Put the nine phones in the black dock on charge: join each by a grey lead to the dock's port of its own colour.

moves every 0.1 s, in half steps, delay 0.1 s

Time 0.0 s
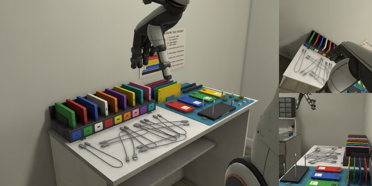C519 R510549444500600501446500584136t521485675i530648677m506649678r482650673l460647646e555484318

hold
Ri499500500m500498500
Ri497500500m500473498r500485502l500497502
Ri494500500m501437479r501441491l502469509
Ri493500499m502424446r502417458l509424494
Rm503447440r503432425l510415454
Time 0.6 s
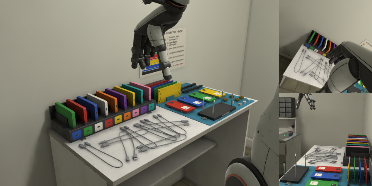C519 R510549444500600501446500584126t521485675i527648677m506615673r482624674l461637651e555484318

Rm502479458r502470436l506448436
Rm501495484l501486452
R500500500m500498491r501500492l500500482
Rm500500494r501500497l501500496
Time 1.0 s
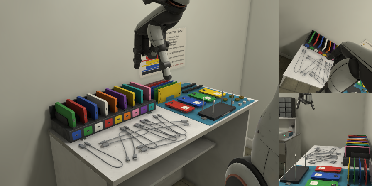C519 R510549444500600501446500584097t521484675i522643678m509562612r485557597l469554593e555484318

Rl501500497 B501498500
B505492500
Rl501501498 B511483500
Rl501501498 B517474500
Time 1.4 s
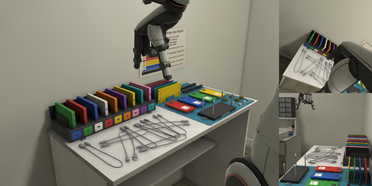C519 R510549445500600501446499584097t521484675i522643678m509562606r486557594l470554587e556484319

B522465500
B525459500
Rl500501499 B529454500
B532450500
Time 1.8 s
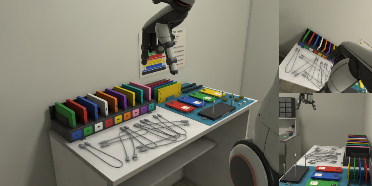C519 R517549460500600501446499584097t521484675i522643678m509562606r486557594l470555585e563484334

B534446500
B536443501
B536443501
B536442500
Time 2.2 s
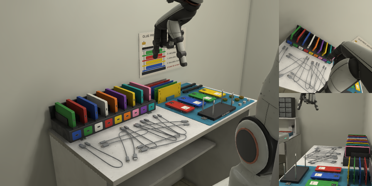C519 R529549485500600501446500584097t521484675i522643678m509562606r486557594l470556585e575484359

B535444500
B533448500
B530452500
B527457500
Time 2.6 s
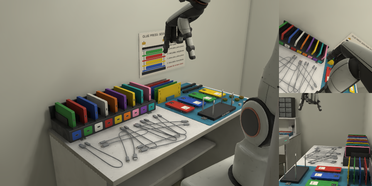C519 R541549511500600500446500584097t521484675i522643678m509562606r486557594l470556585e587484385

B523464500
B519470500
B514479500
B508487500
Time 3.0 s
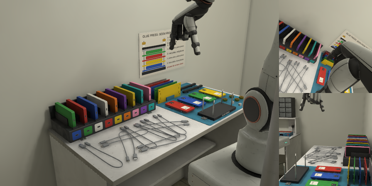C519 R549549529500600500446500584097t521484675i522643678m509562606r486557594l470556585e595484403

hold
hold
hold
hold
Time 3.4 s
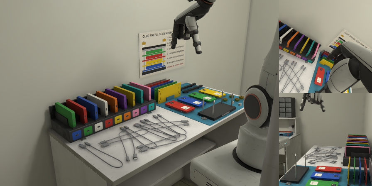C519 R551549532500600500446500584097t521484675i522643678m509562606r486557594l470556585e597484407

hold
R481514492500496504500t500503501i500499500
R455532484501492510500t500508501i500493500
R434552477501492514500t500511501i500491500
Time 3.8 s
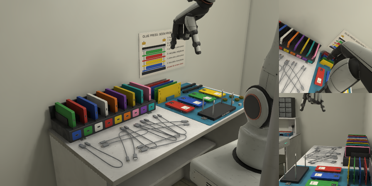C519 R549550532499600500445499584096t521485675i522642678m509562606r486557594l470556585e597484406

R418564471501490516500t500512500i500492499
R412574469499490518500t500512500i500491499
R412576471497494518500t500513500i500490500
R414576471495496516500t500513500i500488500
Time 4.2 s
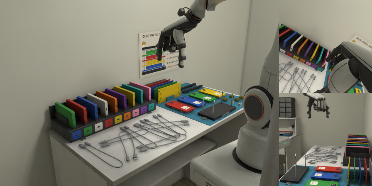C519 R532563526489599500439493579074t522500676i522630678m509562606r486557594l470556585e598484408

R416578469495498514500t500512500i500488500
R416580469495500512500t500511500i500489496
R418580471495500510500t500510496i500488487
R416584469t500509491i500494491
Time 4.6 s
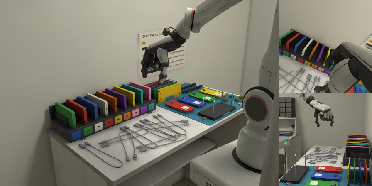C519 R513580520480598495438492578051t522516677i522613677m509562606r486557594l470556585e596483416

R418584469498502504500t500508487i500496491
R420582470500502500500t500501498
R418584469502500498500t500502495
R416584469504500496500t501508492i501492494
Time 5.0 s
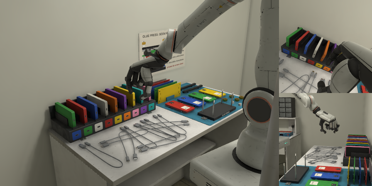C519 R495599514479598493439493579036t522526666i522605664m509562606r486557594l470556585e587483428

R420582470506500496500t501507488i501496493
R420584470510502497500t499499499i499503501
R424584470512506497500t499495503
R440568475514510499500
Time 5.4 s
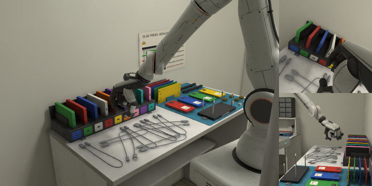C519 R478619508484599496438493578029t523532658i523601659m509562606r486557594l470556585e571488439

R461548485514512501500
R483524493510508503500
hold
R500496498
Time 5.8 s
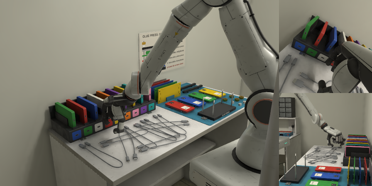C519 R469631505485599505444487582035t522528662i522606663m509562606r486557594l470556585e558493442

hold
R498502498
R481514484500504500500
R466528473500510500500
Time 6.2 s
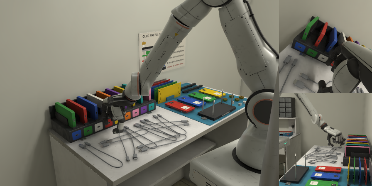C519 R469631505484599506444486582035t522528662i522606663m509562606r486557594l470556585e558493442

R474532478
R493528491
R502518500
R504512500
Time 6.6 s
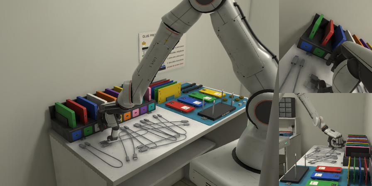C519 R463637501485599507447486584035t522528662i522606663m509562606r486557594l470556585e551497442

R502508498
R504506494
R507504491
R509502485
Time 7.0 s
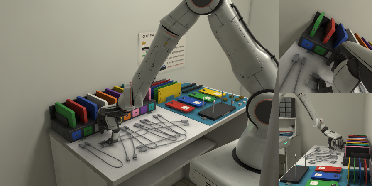C519 R464640500485599507447486584034t522529661i522606663m509562606r486557594l470556585e549498443

R512502479t500498501
R514502475t500497501
R514500475
R514502477t500495502
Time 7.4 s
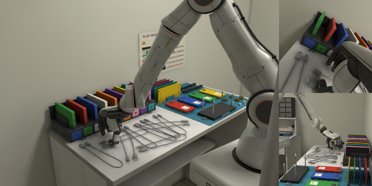C519 R465640497484599507447486584032t522530661i522606663m509562606r486557594l470556585e550497441

R511502485
Rt500495502
hold
hold
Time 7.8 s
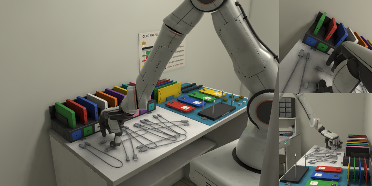C519 R467640494484599507447486584033t522529661i522606663m509562606r486557594l470556585e551496440

R500506500498500498500t502503494i502495493
R496510502496500498500t502504493
R492510503496500498500i501495495
R492506505496500498500t500502498i500496499
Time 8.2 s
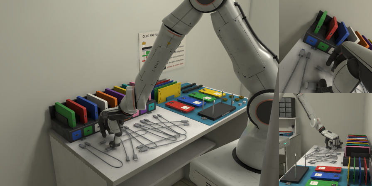C519 R466641494486599505447488584028t523532657i523601657m509562606r486557594l470556585e550497440

R492502503496500498500t500501500i500495500
R492502499496500498500t500502500i500495500
R492504497496500498500i501495500
R492504495494500498500t501505500i500495500
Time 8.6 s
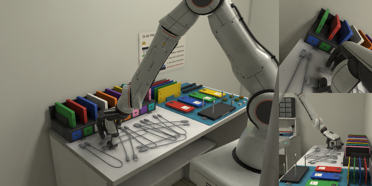C519 R464642494488599502447492584024t523534655i524596657m509562606r486557594l470556585e549498442

R496502496t502505500i501495500
R500502498t502505500i501495500
Ri501495500
Rt501503501i500495500
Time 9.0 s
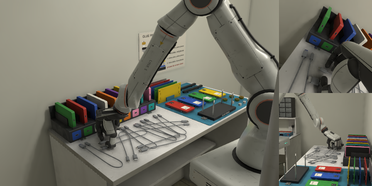C519 R463643493489599499447495585016t523539654i525590657m509562606r486557594l470556585e548499442

Rt501503501i500495500
Rt500504501i500495500
Rt501504500i501494500
R502502500t501505500i501494500
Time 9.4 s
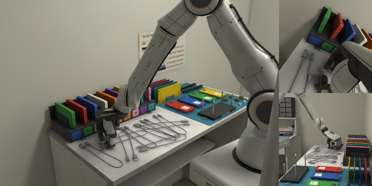C519 R463643493489599499447495585011t524541654i525585657m509562606r486557594l470556585e548499442

Rt500505500i500494499
Ri500494500
Rt500504501i501495500
Rt500504500i501495499
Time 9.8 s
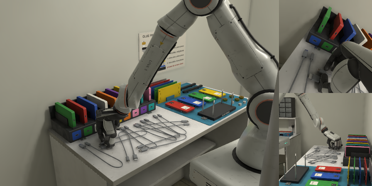C519 R463643493489599499447495585002t524546654i526578657m509562605r486557594l470556585e548499442

Rt500502499i500498498
Rt501505498i501495497m500500497r500501497l500500497
Rt501507498i501493497m500499495r500500496l501500496
Ri501493497r500500496
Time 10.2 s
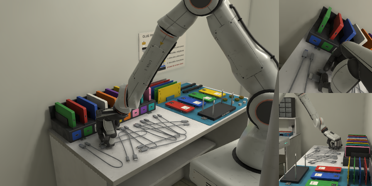C519 R463643493489599499447495585000t524547654i527576657m509562605r486557593l470556584e548499442

Rt501508497i501493496m500500495r499500496l501501496
R502494502t501513496i502489494m500500495r499500496
R502486500502498500500t501513495i502488493r500500496l501501497
R504472496502492502500t501513495m500500496r500501496l500501497
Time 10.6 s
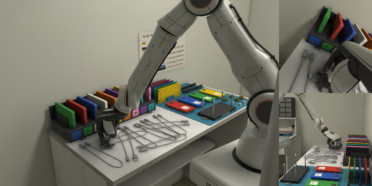C519 R463643493489599499447495585000t524548654i526575657m509562598r486557588l470557579e548499442

R509464487502484504500t502514495i503487493m500500496r500501496l500501497
R521464468502478504500
R532474446500474502500m500501496r500501497l500501497
R540482433500474500500
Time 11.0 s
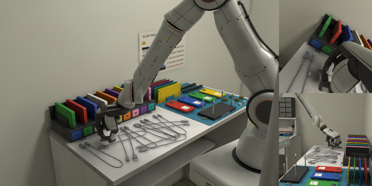C519 R465636490488599500438493578000t524549655i529576658m509561593r486558583l470558575e554494439

R544488431498474498500t502513494m500501497r499502498l500501498
R541498439498474496500m500502498r499502498
R538510451500476494500
R526516470500480494500
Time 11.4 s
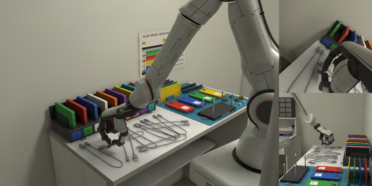C519 R473634476489599498424493565000t524550655i530575658m509563589r486560580l469559573e563489434

R517516489500486496500
R512520505
R511524511498498500500
R509520513
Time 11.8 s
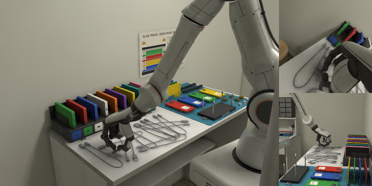C519 R477638473492600498417495556000t524550655i530574658m509564589r486560580l469559572e563490435

R505514510
R504508504
Rt502512495i499490494r500502499
Rt501509497i499491495
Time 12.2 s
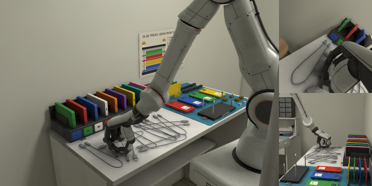C519 R478642475492600498417495556000t524555653i530570655m509564589r486560580l469559572e560491438

Rt502510496i500490494
Rt502511496
hold
Ri501489494
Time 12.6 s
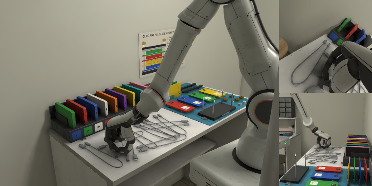C519 R479642475492600498417495556000t524555653i529570655m509564589r486561579l469559572e560491438

Rt502511495
hold
hold
hold
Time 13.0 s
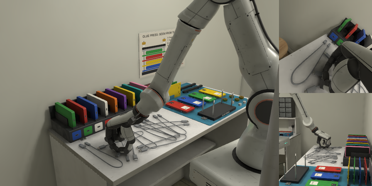C519 R479642475492600498417495556000t523555654i527570655m509564589r486561579l469559572e560491438

hold
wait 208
R502486500t503510495i502491494m500500501
R502472500t501500501i500503501m500500503r500498503l501499502
R502462500t498485506i496523506m500499507r500498505l501498505
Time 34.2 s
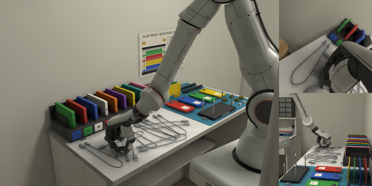C519 R478640475492600498417495556000t523555654i527570656m509564589r486561579l469559572e561491437

R502458500t497474508i495532508m500498514r500497512l501497511
R502462498502494500500t497476506i495528505r500498510
R506468498504488500500m500500508
R516478499504484496500m500500503r500500503l500500502
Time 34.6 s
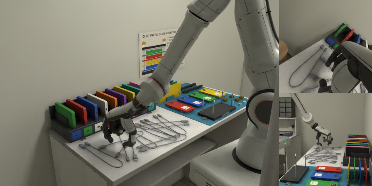C519 R479632475492600499416494553031t520530662i522602663m509562603r486558591l470556583e568488434

R522482498504480494500r500499502
R529486494506480495500
R532488497506482496500t502500500
R530492500504482498500
